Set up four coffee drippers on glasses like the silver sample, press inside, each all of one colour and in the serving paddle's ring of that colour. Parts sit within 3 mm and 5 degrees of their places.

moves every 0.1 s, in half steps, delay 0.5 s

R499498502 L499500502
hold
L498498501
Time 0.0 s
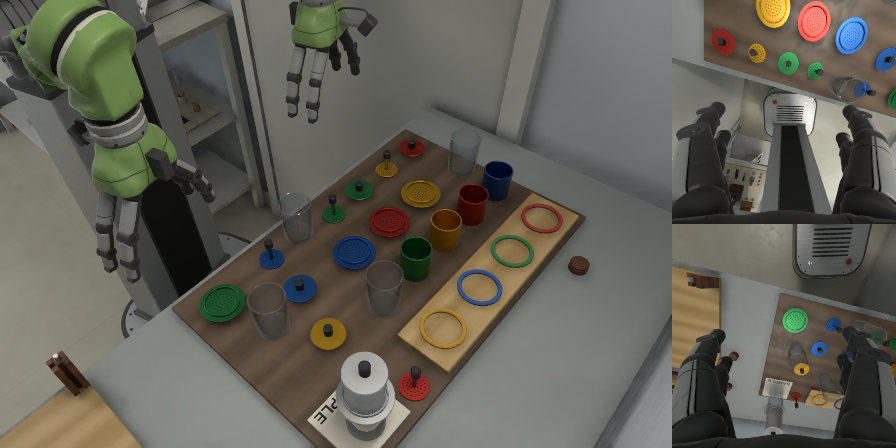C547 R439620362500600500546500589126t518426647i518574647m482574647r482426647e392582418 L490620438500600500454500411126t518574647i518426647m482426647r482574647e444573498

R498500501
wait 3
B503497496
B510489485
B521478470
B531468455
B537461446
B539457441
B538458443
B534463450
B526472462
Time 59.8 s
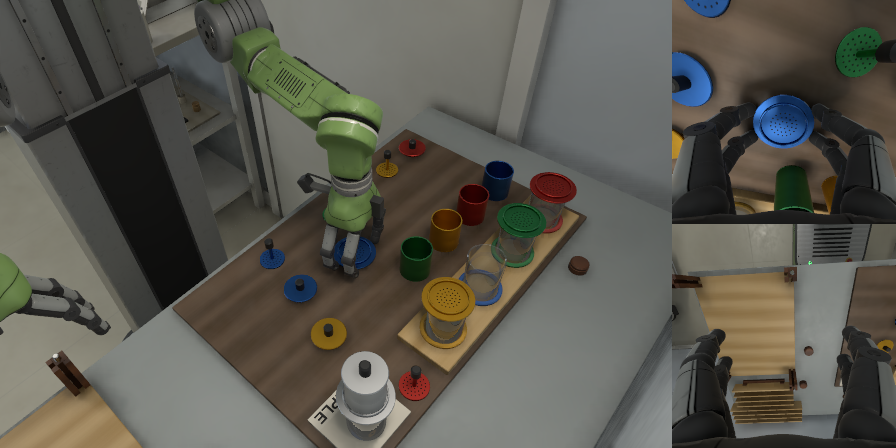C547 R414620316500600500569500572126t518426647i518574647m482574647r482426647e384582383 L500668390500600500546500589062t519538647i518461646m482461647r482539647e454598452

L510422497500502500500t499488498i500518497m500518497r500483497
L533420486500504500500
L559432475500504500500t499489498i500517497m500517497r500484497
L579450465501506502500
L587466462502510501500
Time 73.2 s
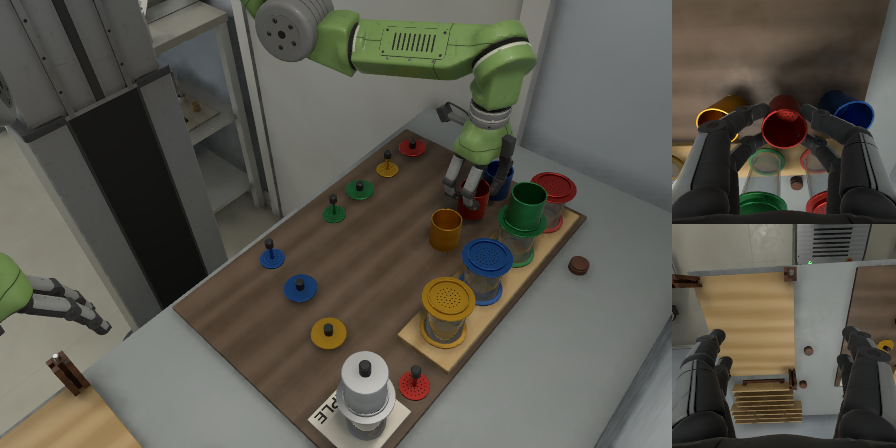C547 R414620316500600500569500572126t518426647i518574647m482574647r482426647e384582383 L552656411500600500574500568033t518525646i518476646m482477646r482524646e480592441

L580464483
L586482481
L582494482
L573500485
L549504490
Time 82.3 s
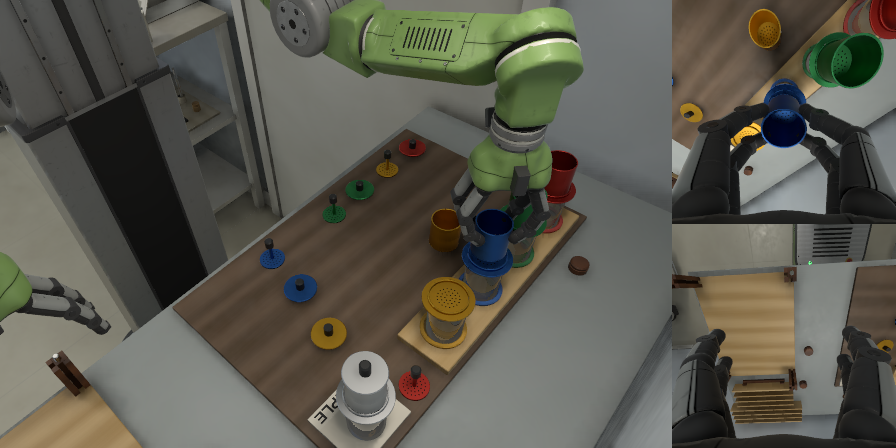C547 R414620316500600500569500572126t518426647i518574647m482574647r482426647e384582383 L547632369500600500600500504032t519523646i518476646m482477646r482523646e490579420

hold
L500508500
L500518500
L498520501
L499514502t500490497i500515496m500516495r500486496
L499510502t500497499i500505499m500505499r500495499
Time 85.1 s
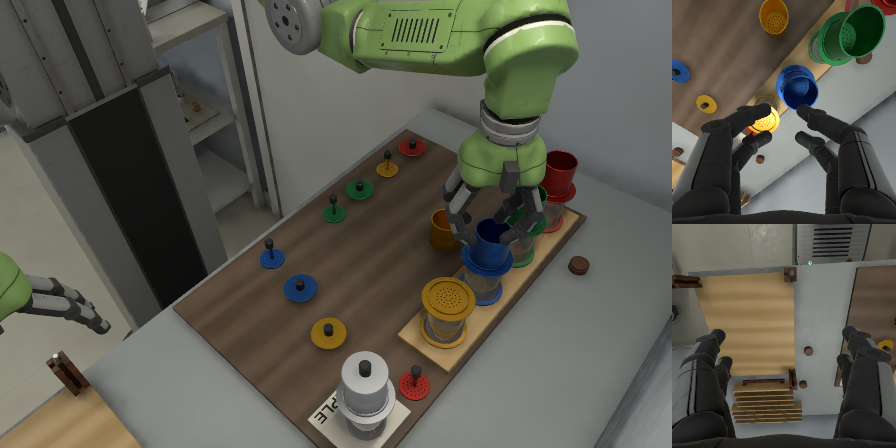C547 R414620316500600500569500572126t518426647i518574647m482574647r482426647e384582383 L541625361500600500600500496027t518521646i518478646m482479646r482521646e488576416

L467574464498510501500t500500501i500501500m500501500r500499500
L483574484t500502501i500496501m500496501r500504501
L494560495
L501538502i500495502m500495502r500505502
L501518504
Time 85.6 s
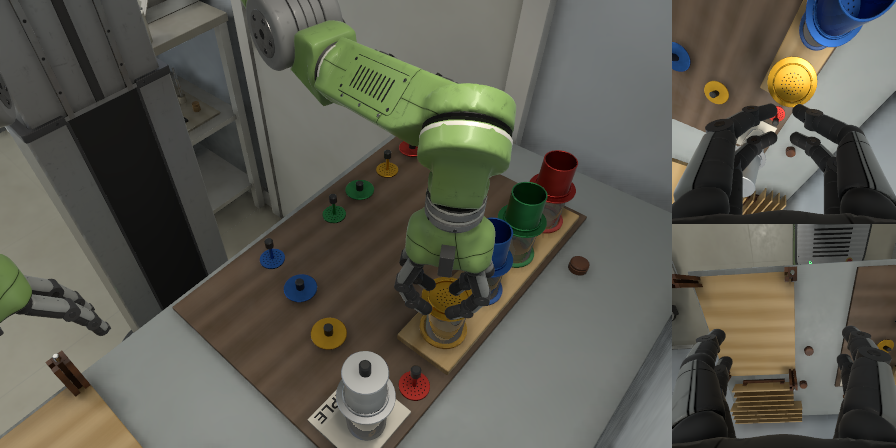C547 R414620316500600500569500572126t518426647i518574647m482574647r482426647e384582383 L525637341500600501597500474017t518517645i518484645m482484645r482516645e483576406

L501506504
hold
hold
L499498502
hold
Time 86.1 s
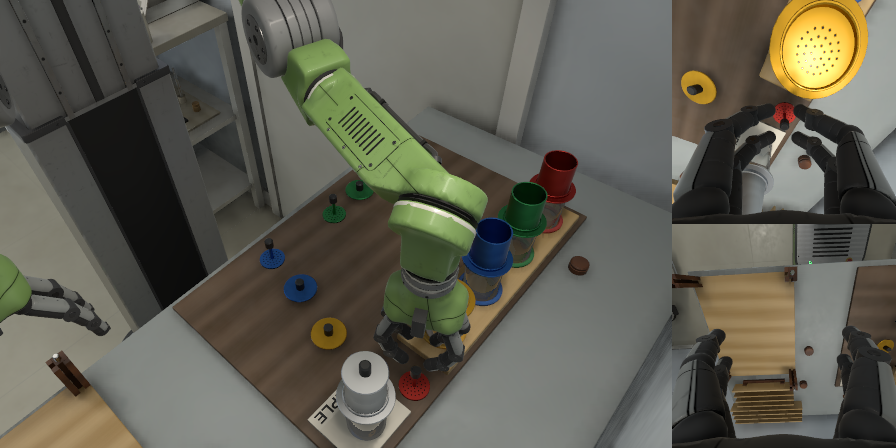C547 R414620316500600500569500572126t518426647i518574647m482574647r482426647e384582383 L520653336500600501595501470020t518518646i518482646m482482646r482518646e483575401

L499500502
L499512502
L498522501t500498500i500503500m500503500r500497500
L499522502t500496500i500505500m500505500r500495500
L500514500t500496500i500505500m500505500r500495500
L499508502t500496500i500505500m500505500r500495500
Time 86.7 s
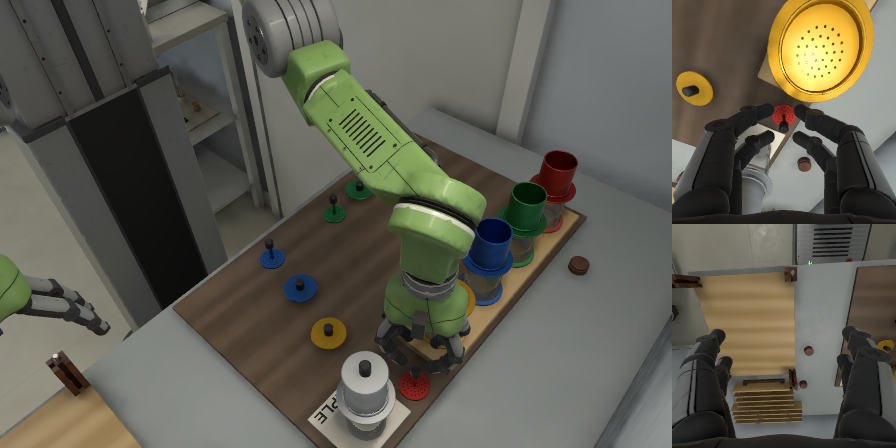C547 R414620316500600500569500572126t518426647i518574647m482574647r482426647e384582383 L521654336500600500595500470021t518518646i518481647m482481647r482519647e483576401

Lt500496500i500505500m500505500r500495500
Lt500496501i500505500m500505500r500498500
Lt500499499i500504498m500505498r500495498
L499496504t500497498i500507497m500509496r500491496
L501480502
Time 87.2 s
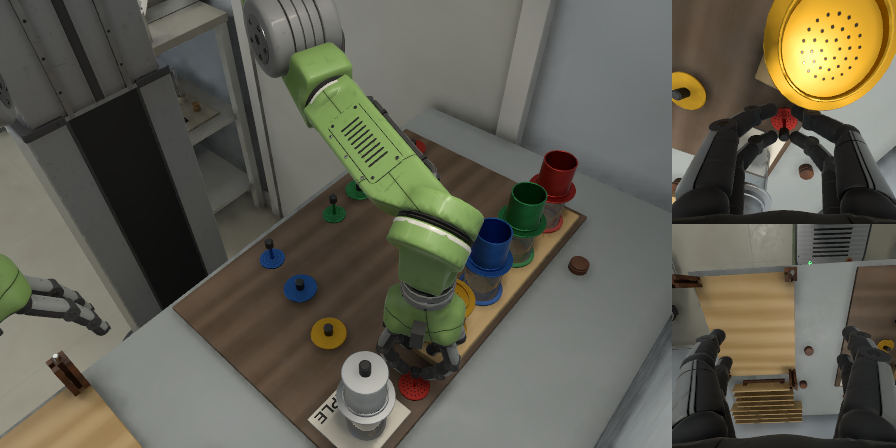C547 R414620316500600500569500572126t518426647i518574647m482574647r482426647e384582383 L520659336500600500595500470013t518514646i518485647m482485647r482515647e484575400

L501458502
L499430502
L499406504i500501499
L499390502
L502388506
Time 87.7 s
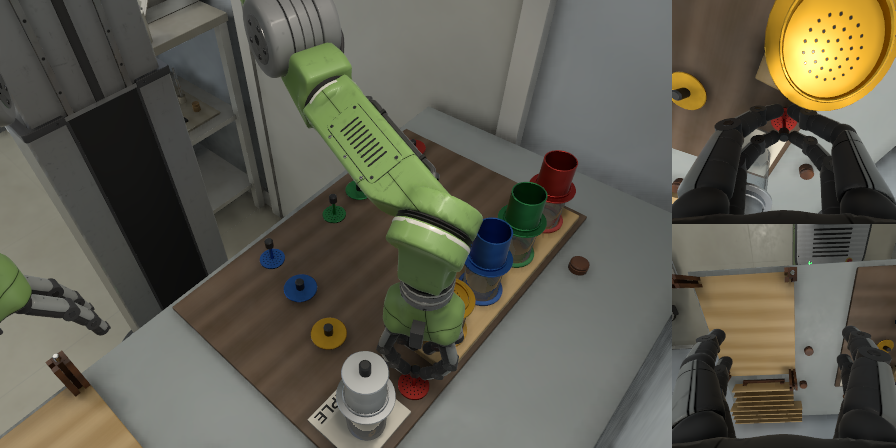C547 R414620316500600500569500572126t518426647i518574647m482574647r482426647e384582383 L520659336500600500595500470001t518510645i518493645m482488647r482513647e483575400

L514396521502496499500
L531410543502492501500
L550438567501484502500
L566464583501476502500
L571484594502470501500
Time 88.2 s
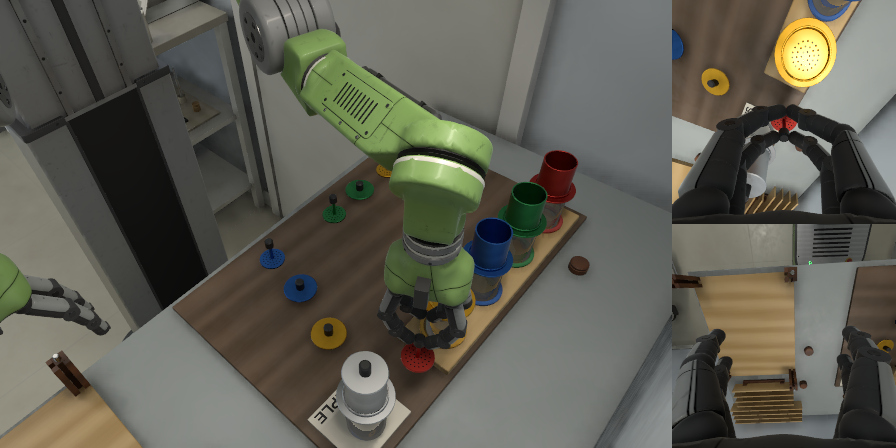C547 R414620316500600500569500572126t518426647i518574647m482574647r482426647e384582383 L520637336500600499595500470000t518509645i518495644m482488647r482513647e482576403

L571492596502468499500
L571496594502466499500
L570496592502464499500
L570496592502462499500
L568494591500460500500
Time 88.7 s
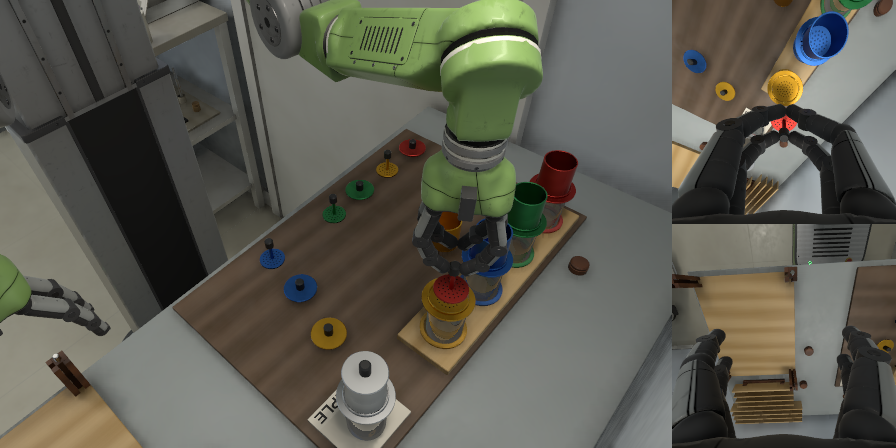C547 R414620316500600500569500572126t518426647i518574647m482574647r482426647e384582383 L532620350500600499599500484000t518509645i518494644m482488647r482513647e485573409

L568494593500462500500
L568496593502464499500
L570496592502466499500
L568496591500468500500
L562498584500474500500
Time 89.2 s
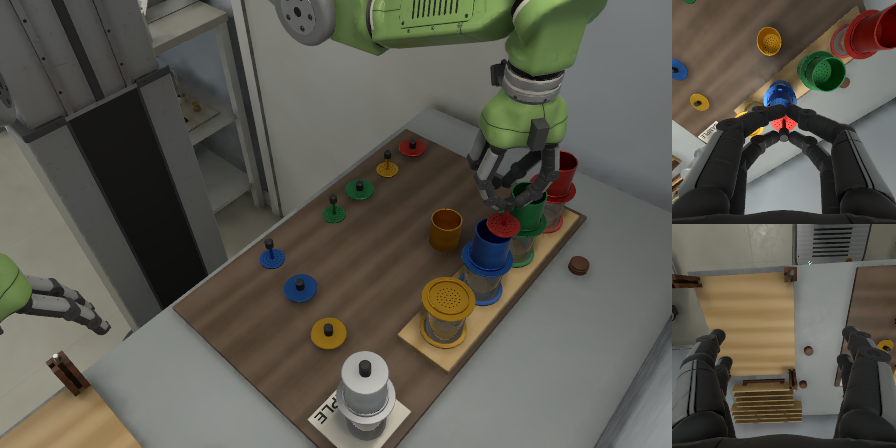C547 R414620316500600500569500572126t518426647i518574647m482574647r482426647e384582383 L551619375500600500599500516000t518509645i518494644m482488647r482513647e492575420

L555500574501480498500
L540504553501488498500
L522506533501494498500
L508504514
hold
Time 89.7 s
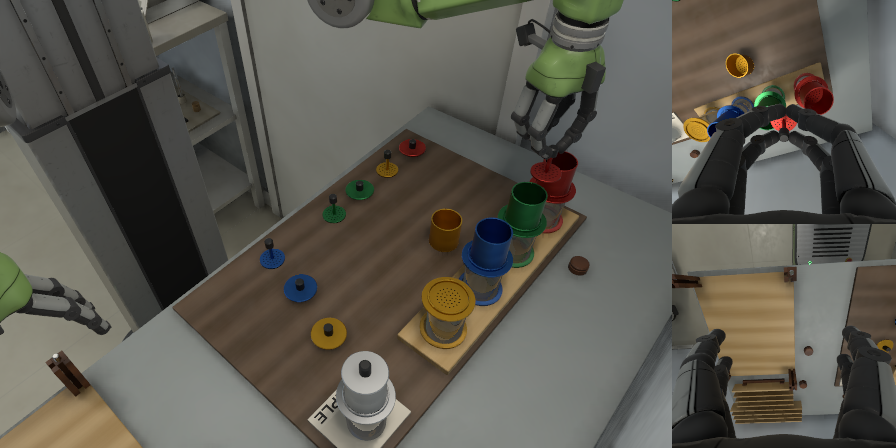C547 R414620316500600500569500572126t518426647i518574647m482574647r482426647e384582383 L570618398499600499588501547000t518509645i518494644m482488647r482513647e501573429

L498498501500500500500
hold
hold
hold
hold
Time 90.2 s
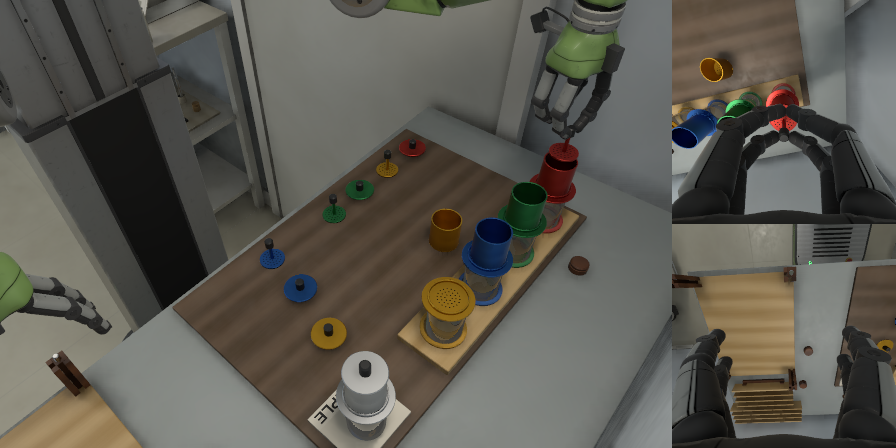C547 R414620316500600500569500572126t518426647i518574647m482574647r482426647e384582383 L578620409500600500584500554000t518509645i518494644m482488647r482513647e506572434

L496498499
hold
hold
hold
hold
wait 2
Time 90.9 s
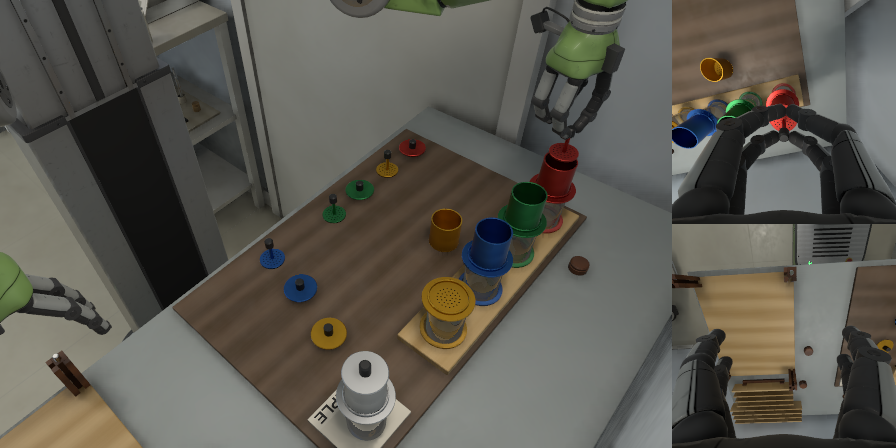C547 R414620316500600500569500572126t518426647i518574647m482574647r482426647e384582383 L578620408500600500584500554000t518509645i518494644m482488647r482513647e506572434

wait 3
L496506499
L496514499
L496520499
L498524501
L498538501
L496548501
L496540501
L498522501
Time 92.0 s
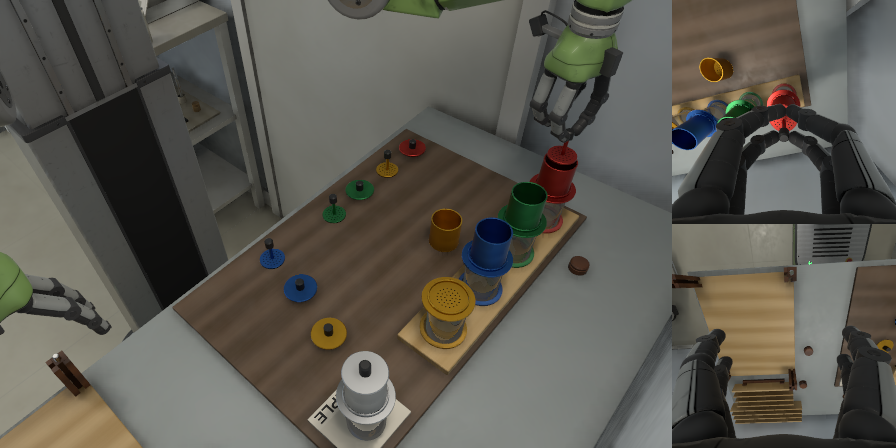C547 R414620316500600500569500572126t518426647i518574647m482574647r482426647e384582383 L578621408500600500584500554000t518509645i518494644m482488647r482513647e506573433

L498508501t500501500i500498500m500505497r500494497
Lt500504501i500493502m500500499r500499499
Lt500507502i500490503m500497500r500502500
Lm500497500r500503500
Lm500497500r500503500
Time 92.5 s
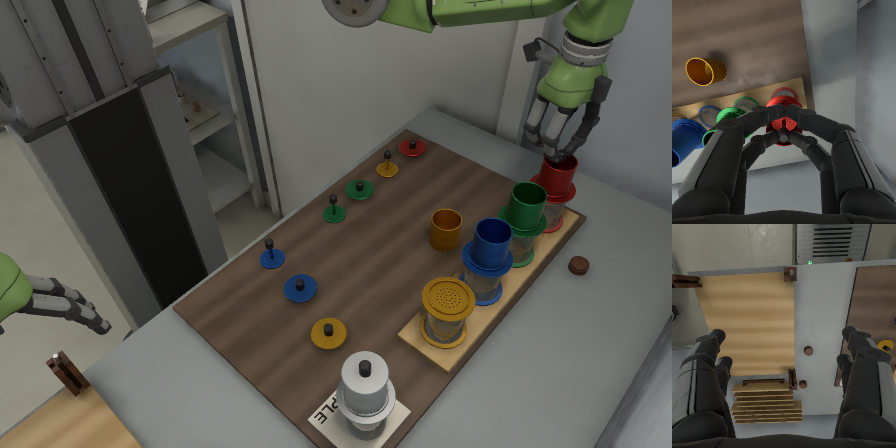C547 R414620316500600500569500572126t518426647i518574647m482574647r482426647e384582383 L577631408500600500584500554000t518509645i518494644m482488647r482513647e505576434

Lm500499500r500502500
Lr500501500
L498498501
hold
hold
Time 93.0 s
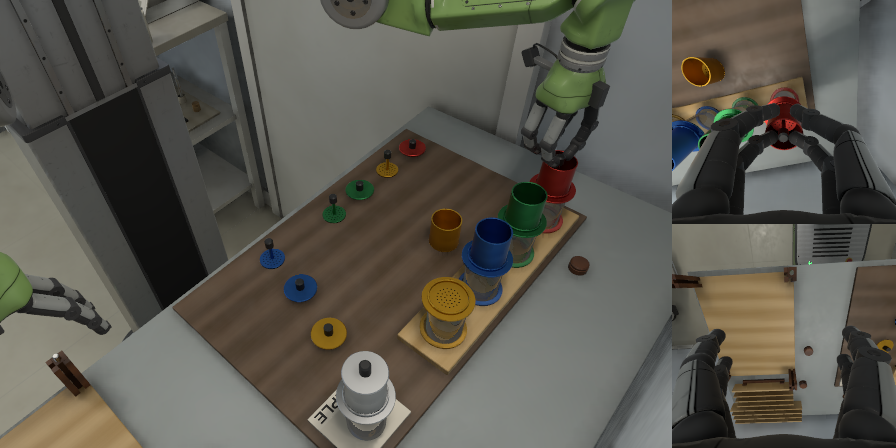C547 R414620316500600500569500572126t518426647i518574647m482574647r482426647e384582383 L577633408500600500584500554013t518515646i518486646m482485647r482515647e505576434

L498496501
L494482500
L487468498500498500500t500503500i500497500m500497500r500502500
L460468491500492500500t500508500i500491500m500492500r500508500
L432478482500486500500t500513500i500486500m500486500r500513500
L412500476500478500500t500513500i500486500m500486500r500514500
L405520473500474500500
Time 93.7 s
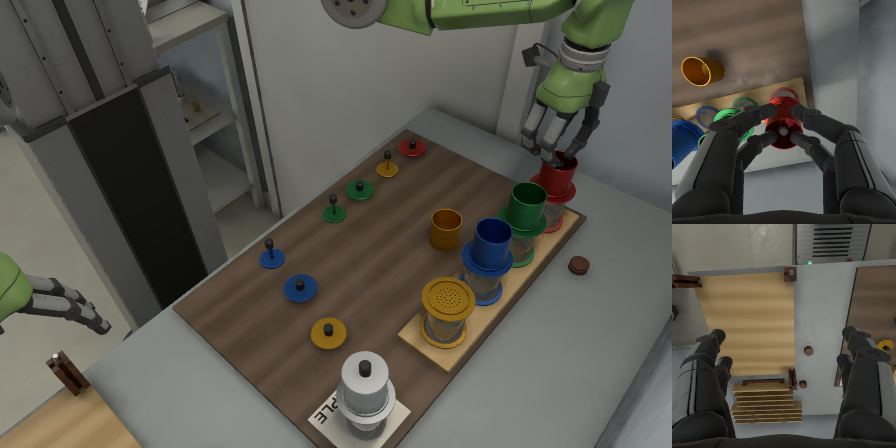C547 R414620316500600500569500572126t518426647i518574647m482574647r482426647e384582383 L577632408500600500584500554016t518516647i518485647m482484647r482516646e505576434

L405536473501472502500
L407542473501472502500
L414552475501476502500
L423560479499482502500
L444568485498488501500
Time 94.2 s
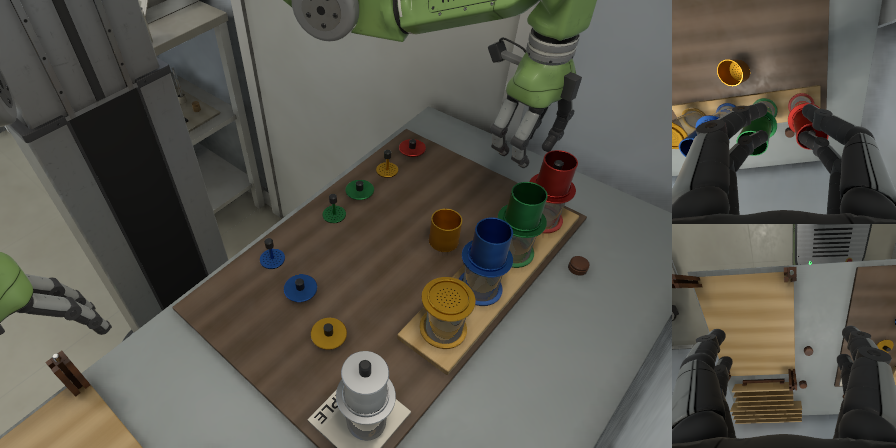C547 R414620316500600500569500572126t518426647i518574647m482574647r482426647e384582383 L563628404501600500577500564042t518529647i518471647m482471647r482529647e495581434

L464570492
L482558497500498500500
L496538499
L501518502
hold
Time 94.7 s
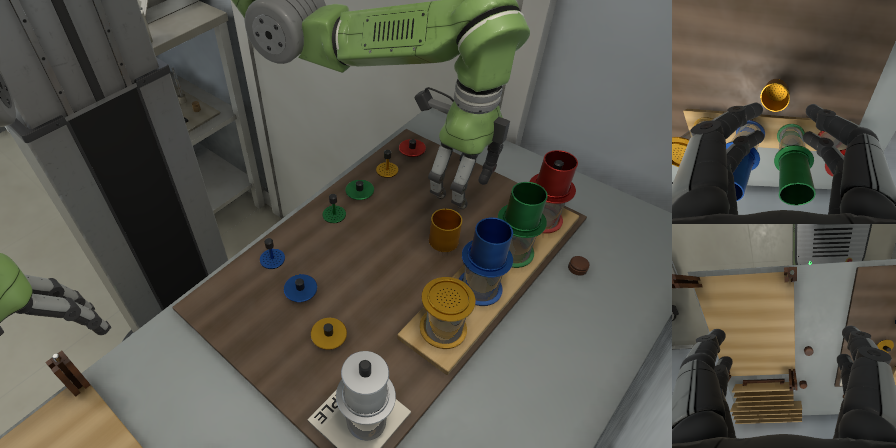C547 R414620316500600500569500572126t518426647i518574647m482574647r482426647e384582383 L541641397500600500562500578048t518532647i518468647m482468647r482532647e478591437

hold
hold
L498520501
L500540500t500497500i500503500m500503500r500497500
L501538502t500495500i500505500m500508500r500492500
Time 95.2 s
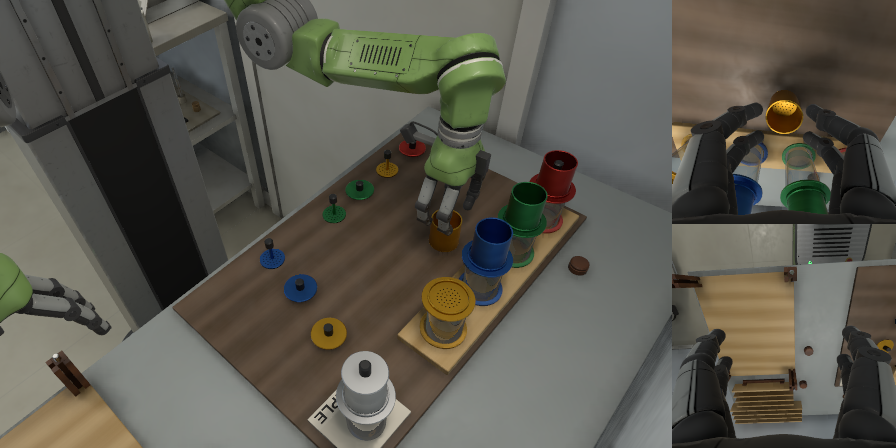C547 R414620316500600500569500572126t518426647i518574647m482574647r482426647e384582383 L538653397500600500561500579048t518532647i518468647m482468647r482532647e474594439

L501522502t500495500i500505500m500510500r500490500
Lt500495500i500505500m500505500r500495500
Lt500495500i500506500m500505500r500495500
L496498501t500499499i500502499m500502499r500498499
Lt500494498i500509497m500510497r500490497
L498496501t500489496i500516494m500517494r500484494
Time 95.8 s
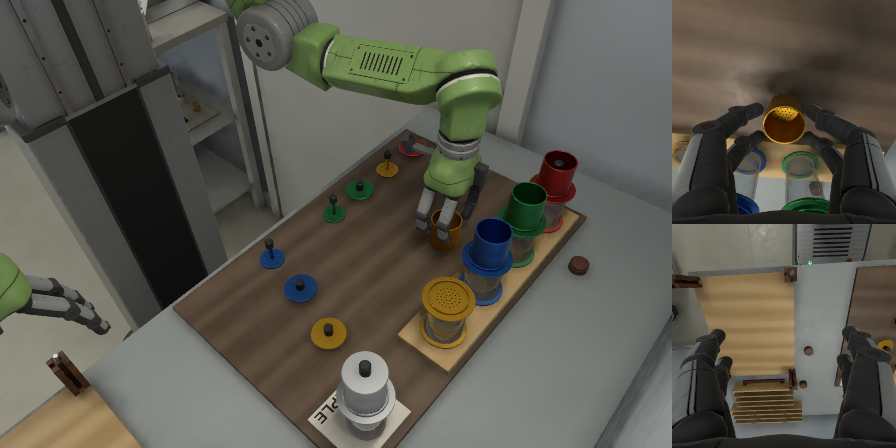C547 R414620316500600500569500572126t518426647i518574647m482574647r482426647e384582383 L538659397500600500561500579044t518529647i518470647m482470647r482530647e474594439

L500480500t500487496i500518494m500518494r500482494
L501458502i500517495
L499430502
L497408503t500487496i500518495m500518494r500481494
L498394501i500519494m500519494
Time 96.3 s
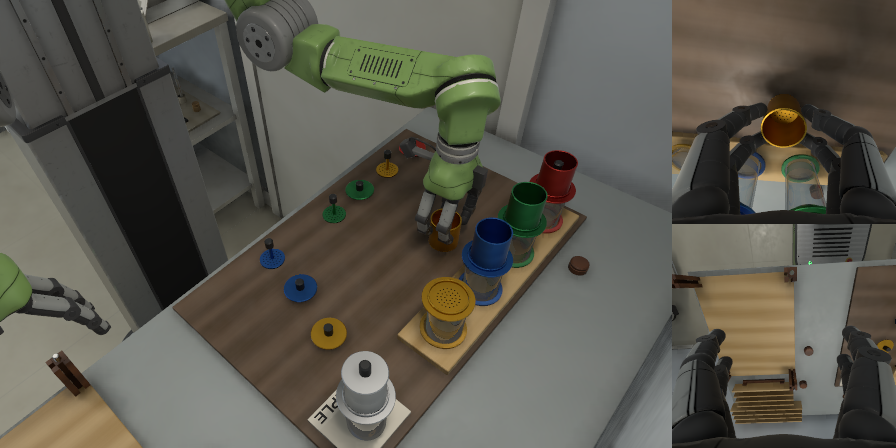C547 R414620316500600500569500572126t518426647i518574647m482574647r482426647e384582383 L538660397500600500561500579037t518526647i518473647m482475647r482524647e473595439

L499388496
L496394478501498502500
L493408454501496502500
L489436424501492502500e525450457
L486460402501490502500e524454447
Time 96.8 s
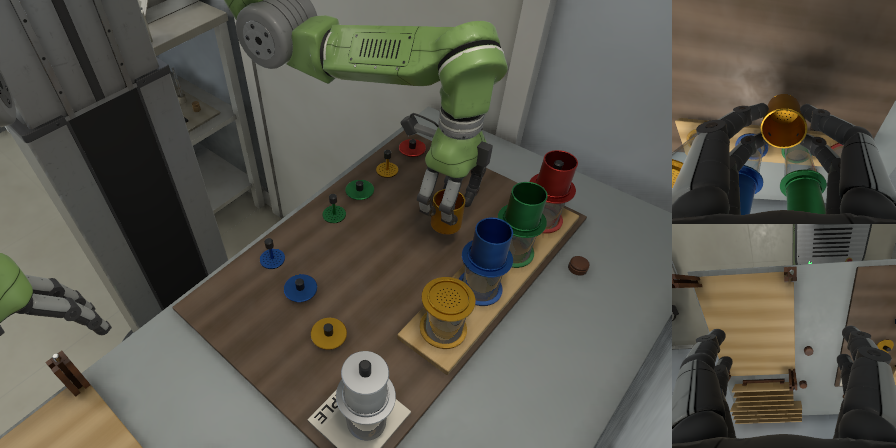C547 R414620316500600500569500572126t518426647i518574647m482574647r482426647e384582383 L538646397501600500561500579034t519525646i518475646m482477646r482523646e474593439

L481478391500488500500e524470439
L482488389500486500500e521480436
L480502389498486501500
L483514397498488499500
L487538420498490499500
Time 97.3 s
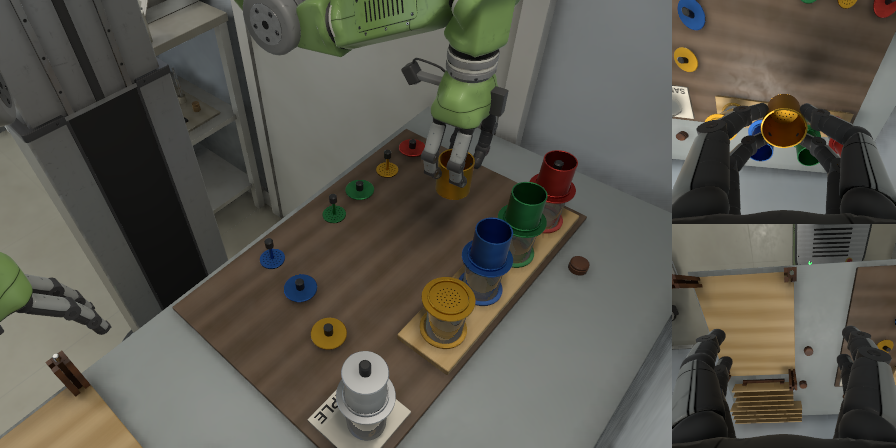C547 R414620316500600500569500572126t518426647i518574647m482574647r482426647e384582383 L537622388500600500558500581034t519525646i518475646m482478646r482523646e479584432

L491556448
L495554476
L498540494
L499522502
L499508504
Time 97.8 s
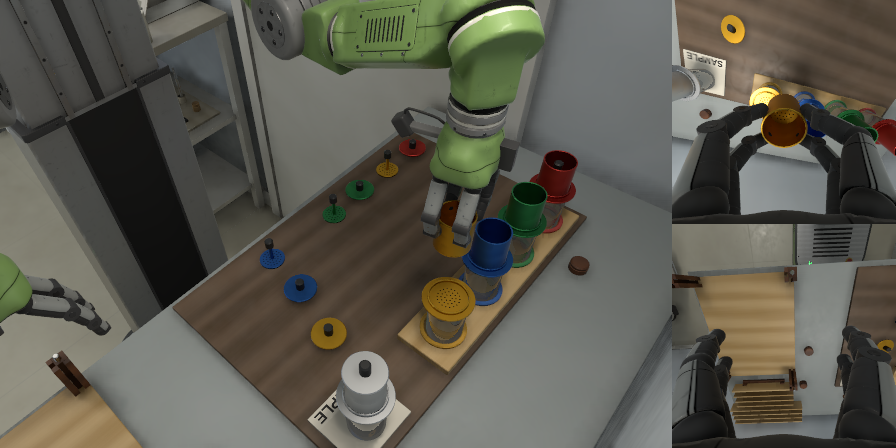C547 R414620316500600500569500572126t518426647i518574647m482574647r482426647e384582383 L532621359500600501548499587034t519525646i518475646m482478646r482522646e484578415

hold
hold
hold
hold
hold
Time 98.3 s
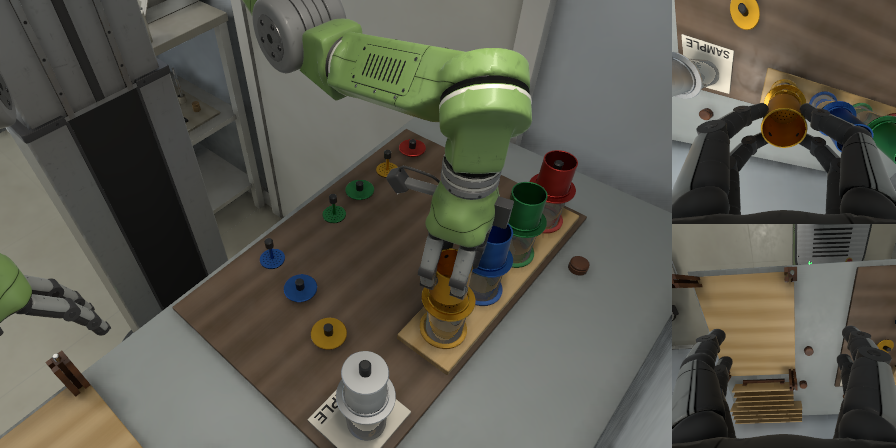C547 R414620316500600500569500572126t518426647i518574647m482574647r482426647e384582383 L531632351500600501546500589034t519525646i518475646m482478646r482522646e485580412

L501498504
hold
Lt499487496i501519494m501518494r501481494
Li501519494m501518494r501481494
Li501519494m501518494r501481493
L498500501i501519494m501518494r501481493
L498508501i501519494m501518494r501481493
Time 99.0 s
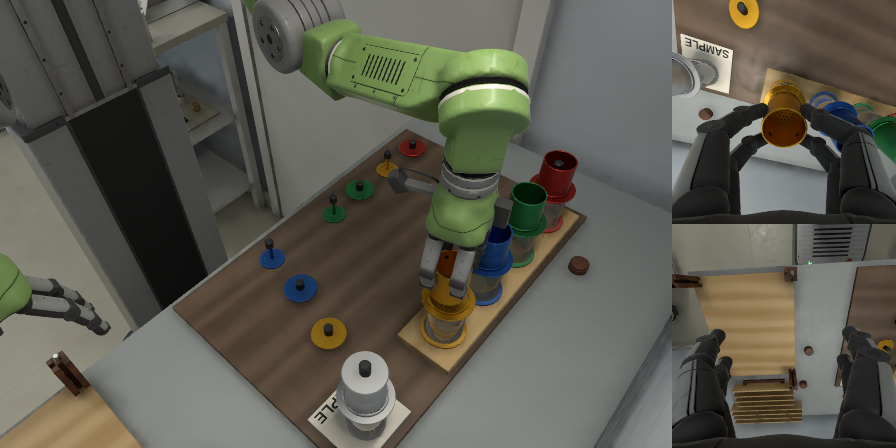C547 R414620316500600500569500572126t518426647i518574647m482574647r482426647e384582383 L531633352500600500546500589034t519525646i518475646m482478646r482522646e484580412

L500516500i501519494m501518494r501481493
L501518502i502519494m502518494r502481493
L501516502t499490497i501515496m501514496r501486495
L499510502t500497499i500505499m500505499r500495499
L499504502t500501500i500499500m500499500r500501500
L499500502t500501500i500499500m500499500r500501500
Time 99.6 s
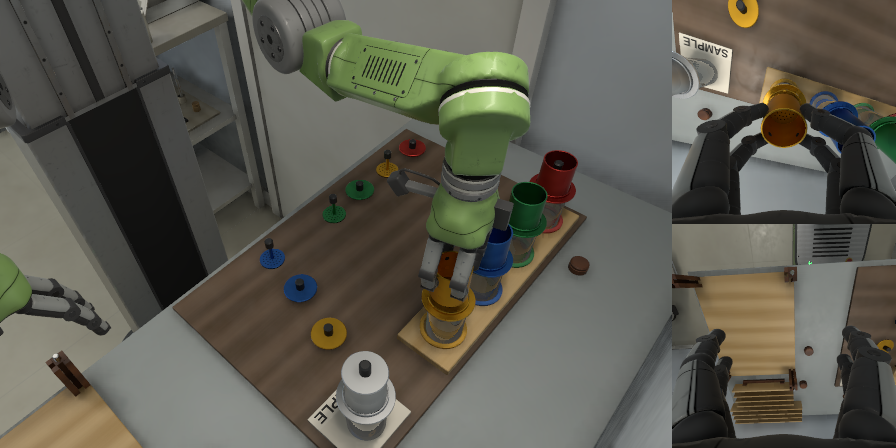C547 R414620316500600500569500572126t518426647i518574647m482574647r482426647e384582383 L532634351500600500546500589034t519525646i518475646m482478646r482522646e485580412

Lt500502500i500498500m500499500r500501500
Lt500502500i500498500m500498500r500502500
Lt500506500i500495500m500493500r500507500
Lt499506500i500494500m500491500r500509500
Lt499504500i500496500m500493500r500506500
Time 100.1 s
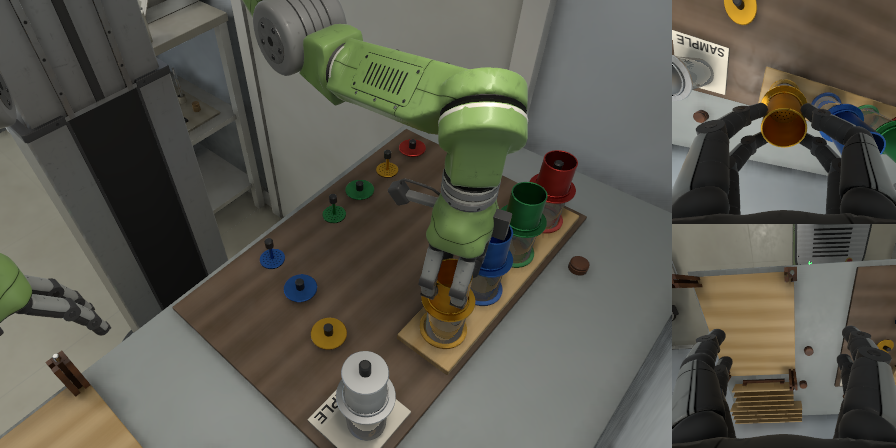C547 R414620316500600500569500572126t518426647i518574647m482574647r482426647e384582383 L532637351500600500546500589037t519526646i518473646m482476646r482524646e485581412

Lm500497500
hold
hold
L499482502
L495464504t500498500i500502500m500503500r500497500
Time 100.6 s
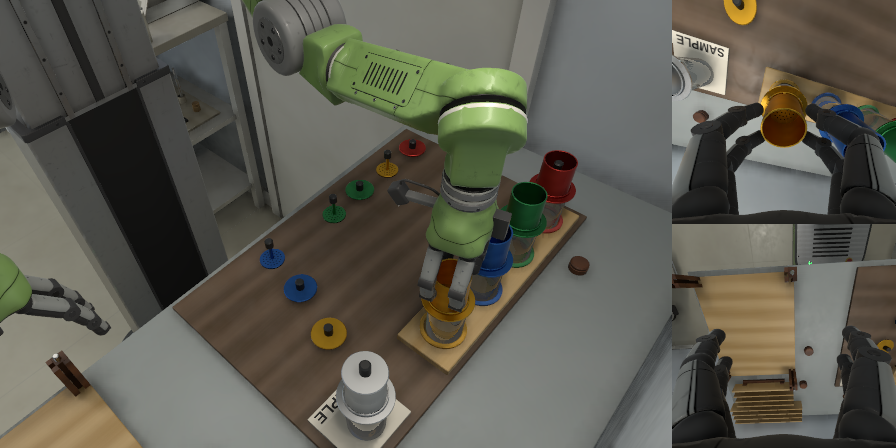C547 R414620316500600500569500572126t518426647i518574647m482574647r482426647e384582383 L532637351500600500546500589048t519532646i518468646m482469647r482531646e485581412

L475450515t500492500i500508500m500508500r500492500
L452450528t500489500i500512500m500512500r500488500
L431476541t500489500i500512500m500512500r500489500
L416506549t500498499i500503499m500504499r500496499
L409526553t500494498i500510497m500510497r500490497
L411534553t500497500i500503500m500502500r500498500
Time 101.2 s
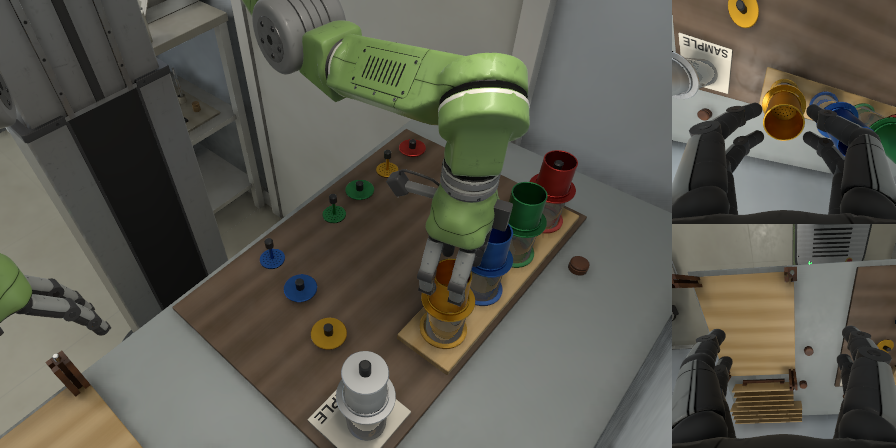C547 R414620316500600500569500572126t518426647i518574647m482574647r482426647e384582383 L531632352500600500546500589048t518532646i518468646m482469647r482531646e484581412

L411538553t500495500i500506499m500507499r500494499
L413538550t500493498i500511497m500511497r500490497
L413538550t500501501i500499501m500499501r500501501
L411536551r500504502
L411536553t500504502m500492503
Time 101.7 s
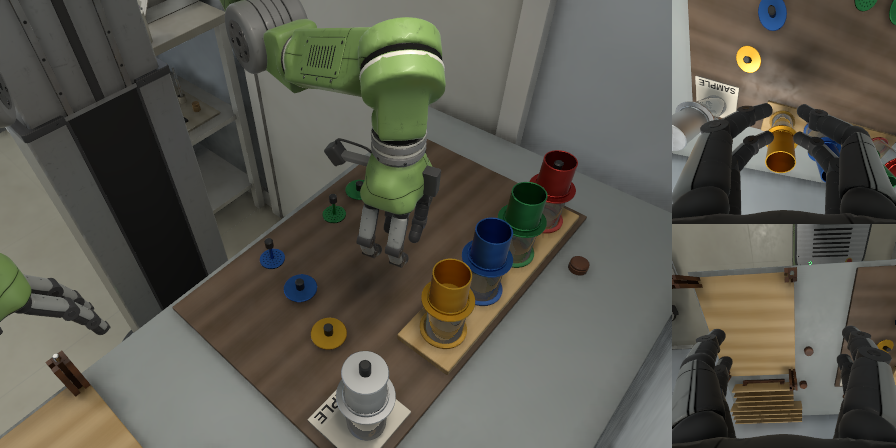C547 R414620316500600500569500572126t518426647i518574647m482574647r482426647e384582383 L511631363501600499546500589023t518520645i518481645m482482645r482518645e472587424

L413536552m500496501
L413536552
L414536550
L420536546
L431534541
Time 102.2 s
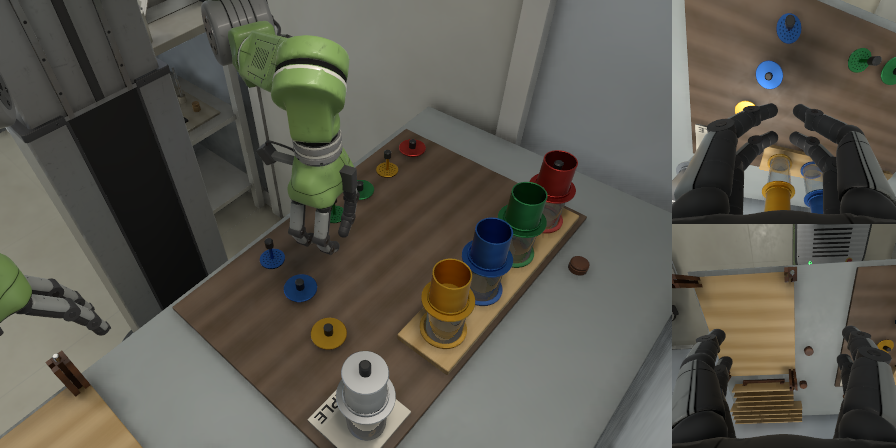C547 R414620316500600500569500572126t518426647i518574647m482574647r482426647e385582382 L491640375501600500546500589016t518517646i518485645m482486646r482515645e458595443

L452528528
L471522517
L486512508
L495504504
hold
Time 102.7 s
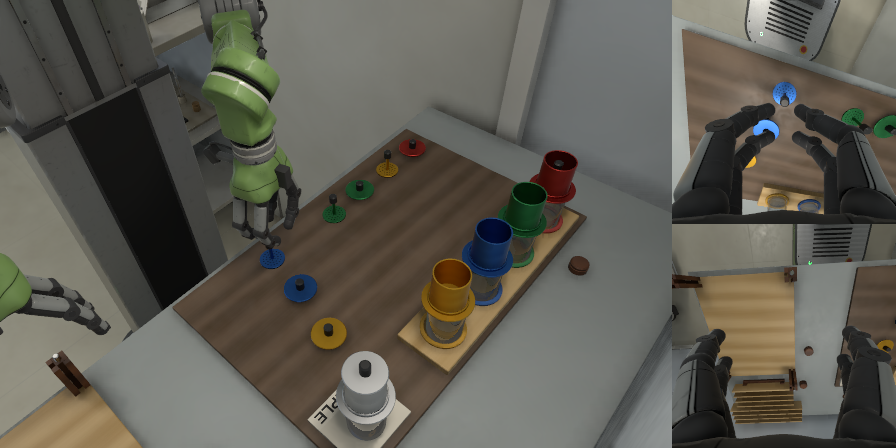C547 R414620316500600500569500572126t518426647i518574647m482574647r482426647e385582382 L466650389501600500546500589020t518518646i518482646m482482647r482518647e451597462

hold
L502512499
L502524499t500498500i500502500m500503500r500497500
L502526499t500495500i500504500m500505500r500495500
L500516500r500495500
Lt500495500i500504500m500505500r500495500
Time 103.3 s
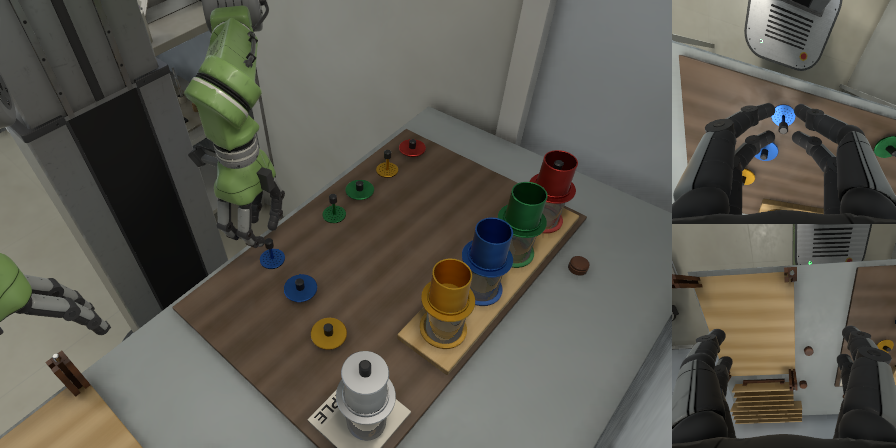C547 R414620316500600500569500572126t518426647i518574647m482574647r482426647e385582382 L461654392500600500546500589020t518518646i518482646m482482647r482518647e452597468

L499502502t500495500i500504500m500505500r500495500
Li500504500m500501500r500499500
Lt500499499i500503499m500504498r500495498
Lt500497498i500506497m500509496r500491496
hold
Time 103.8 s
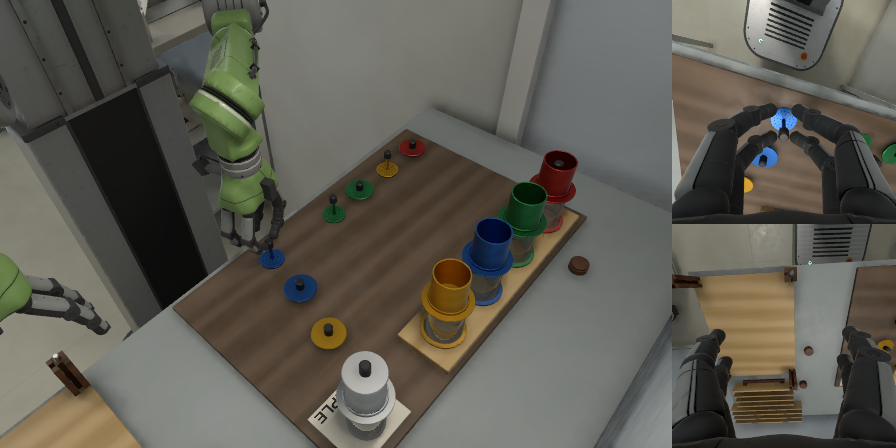C547 R414620316500600500569500572126t518426647i518574647m482574647r482426647e385582382 L461659392500600500546500589014t518515646i518485646m482485647r482515647e452597468

L500500500
hold
L500500500
hold
hold
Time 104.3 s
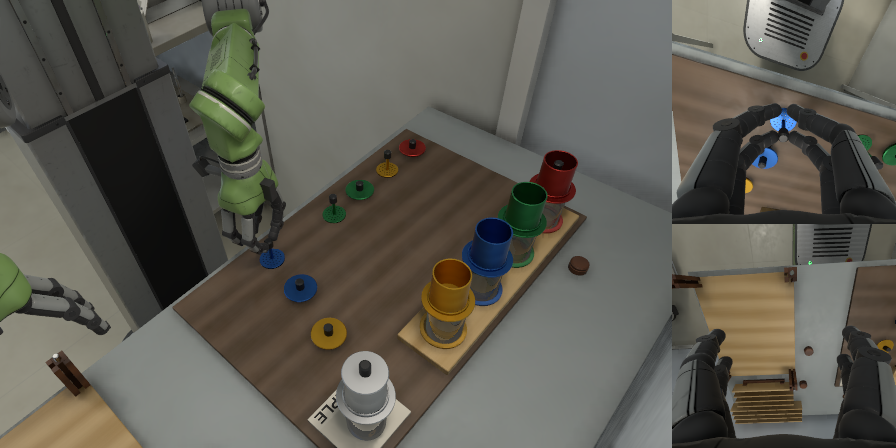C547 R414620316500600500569500572126t518426647i518574647m482574647r482426647e385582382 L461659392500600500546500589005t518510646i518489646m482486647r482513647e452597468

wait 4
L501482502
L506460500
L526440495
L547428489
L570432484
L589440478
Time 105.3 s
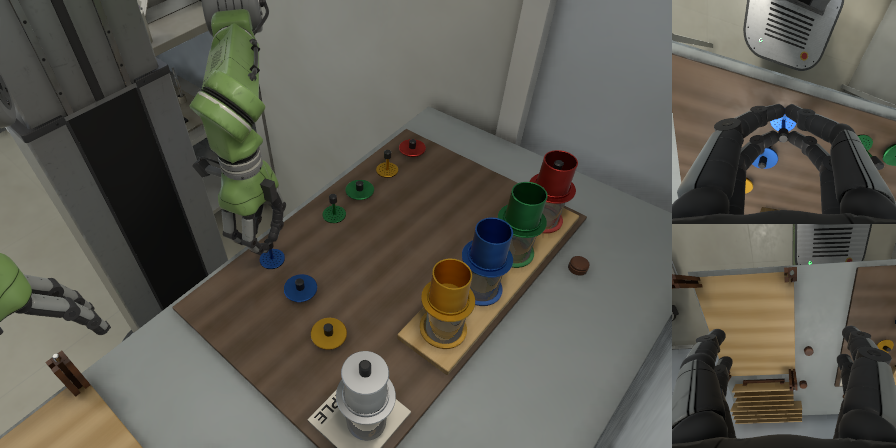C547 R414620316500600500569500572126t518426647i518574647m482574647r482426647e385582382 L461659392500600500546500589000t518508645i518493644m482487646r482513647e452597468

L599450476
L603456474
L605458476
L604458476
L602458477
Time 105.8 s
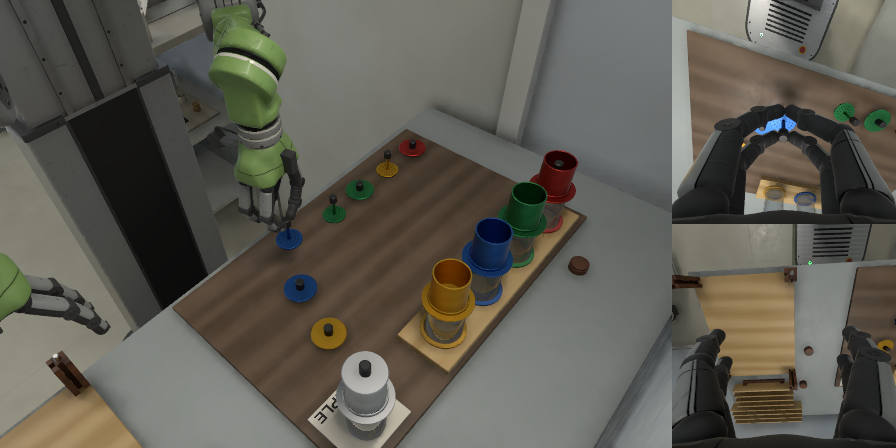C547 R414620316500600500569500572126t518426647i518574647m482574647r482426647e385582382 L473643389500600499546501589000t518508645i518493644m482487646r482513647e451596463

L604456476
L602456479e559456444
L602458479e562452447
L602458477
L600462477
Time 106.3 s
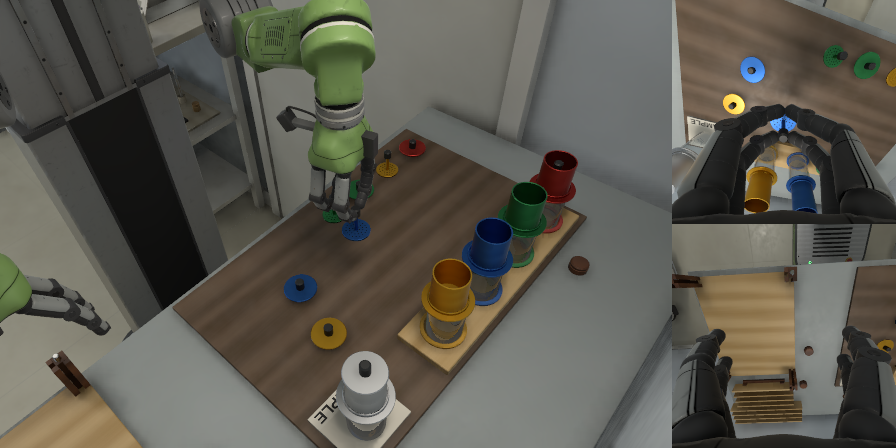C547 R414620316500600500569500572126t518426647i518574647m482574647r482426647e385582382 L500632382499600500546500589000t518508645i518493644m482487646r482512647e458593445

L594468479
L584480480
L558498485
L531512493
L510512499
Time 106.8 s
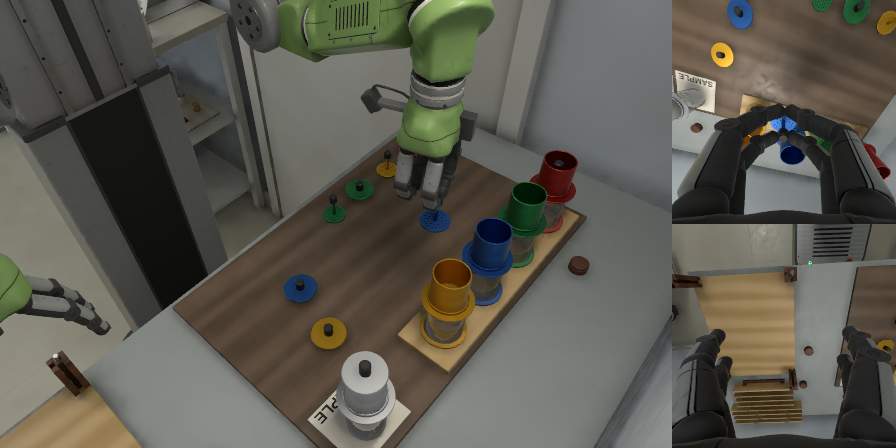C547 R414620316500600500569500572126t518426647i518574647m482574647r482426647e384582383 L527621375499600500546500589000t518508645i518493644m482487646r482512647e475582430

L500504500
hold
hold
hold
hold
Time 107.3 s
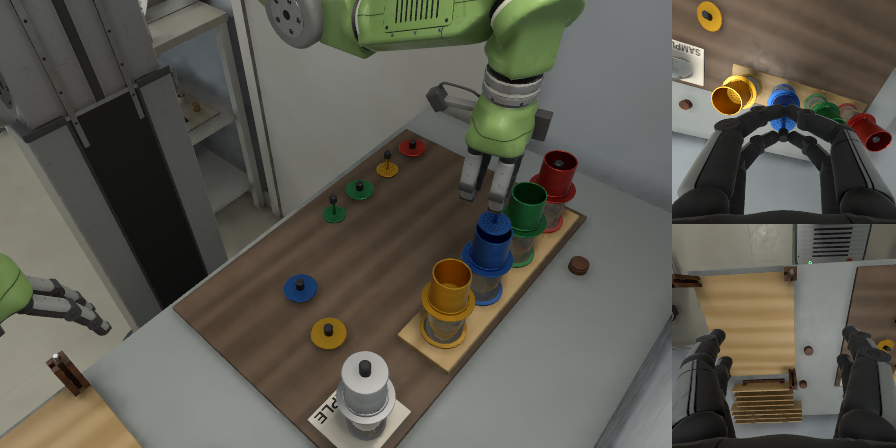C547 R414620316500600500569500572126t518426647i518574647m482574647r482426647e384582383 L544619371499600500546500589000t518508645i518493644m482487646r482512647e488576421

hold
hold
hold
hold
L499508502
